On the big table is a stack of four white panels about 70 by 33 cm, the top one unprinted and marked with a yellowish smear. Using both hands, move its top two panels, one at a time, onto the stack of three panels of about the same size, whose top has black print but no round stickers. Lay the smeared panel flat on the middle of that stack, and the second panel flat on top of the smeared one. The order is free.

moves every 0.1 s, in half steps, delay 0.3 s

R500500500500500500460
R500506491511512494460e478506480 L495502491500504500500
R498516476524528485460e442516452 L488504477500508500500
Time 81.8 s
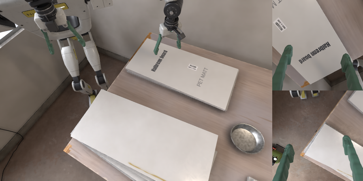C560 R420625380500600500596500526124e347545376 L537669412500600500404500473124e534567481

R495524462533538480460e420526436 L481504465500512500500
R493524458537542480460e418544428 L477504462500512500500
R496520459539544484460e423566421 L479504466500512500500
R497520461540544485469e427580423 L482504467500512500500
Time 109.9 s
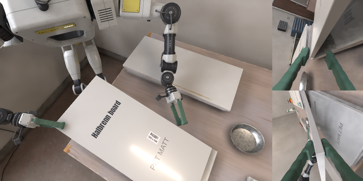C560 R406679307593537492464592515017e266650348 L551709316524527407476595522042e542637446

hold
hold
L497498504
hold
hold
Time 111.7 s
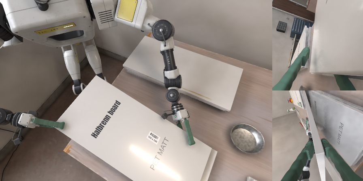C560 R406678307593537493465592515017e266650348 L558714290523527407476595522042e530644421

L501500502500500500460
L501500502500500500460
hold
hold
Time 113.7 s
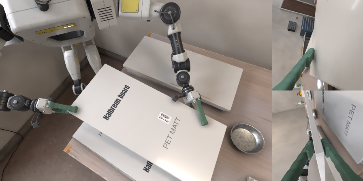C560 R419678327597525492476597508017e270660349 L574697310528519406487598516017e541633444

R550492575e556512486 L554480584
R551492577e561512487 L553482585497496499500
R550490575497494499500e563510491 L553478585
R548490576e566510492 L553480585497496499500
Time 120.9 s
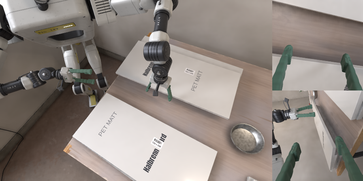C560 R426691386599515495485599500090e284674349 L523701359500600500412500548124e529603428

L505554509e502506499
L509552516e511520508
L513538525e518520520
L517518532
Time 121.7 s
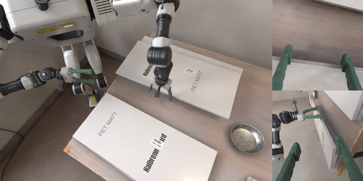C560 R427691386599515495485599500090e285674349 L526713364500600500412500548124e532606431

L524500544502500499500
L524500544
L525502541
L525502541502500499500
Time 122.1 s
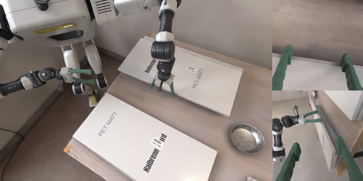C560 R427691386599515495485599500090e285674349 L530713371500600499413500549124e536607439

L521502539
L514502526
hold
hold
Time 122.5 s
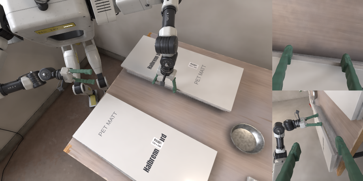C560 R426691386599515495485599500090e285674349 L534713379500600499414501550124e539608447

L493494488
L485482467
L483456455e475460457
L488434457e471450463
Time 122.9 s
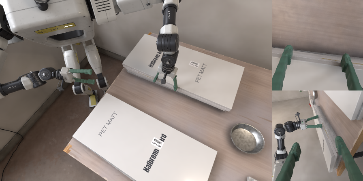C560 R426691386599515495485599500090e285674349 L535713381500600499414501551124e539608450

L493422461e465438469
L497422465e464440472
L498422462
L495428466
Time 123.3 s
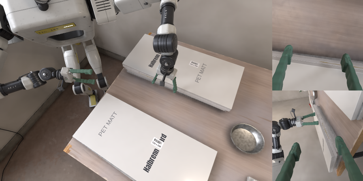C560 R427691386599515495485599500090e285674349 L533706375500600500413500550124e535601442

L496456480
hold
hold
hold
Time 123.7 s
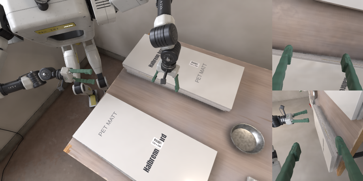C560 R427691386599515495485599500090e285674349 L531687366500600500413500550124e528590437

L500500500
hold
L502500499
L501500497
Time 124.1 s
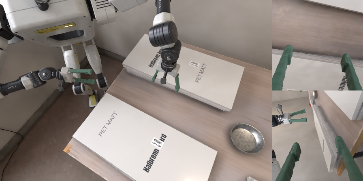C560 R427691386599515495485599500090e285674349 L531686365500600500413500550124e527589436

hold
hold
hold
hold
hold
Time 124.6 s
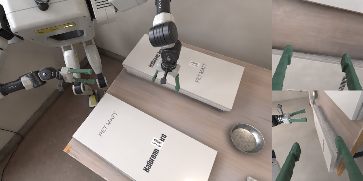C560 R427691386599515495485599500090e285674349 L531685364500600500413500550124e527589435

hold
hold
hold
hold
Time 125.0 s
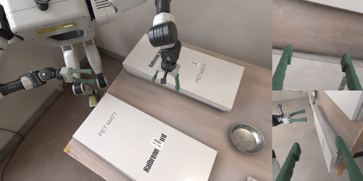C560 R427691386599515495485599500090e285674349 L531685364500600500413500550124e527589435

hold
hold
hold
hold
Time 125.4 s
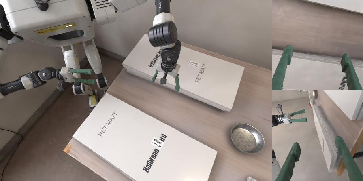C560 R427691386599515495485599500090e285674349 L531685364500600500413500550124e527589435

done
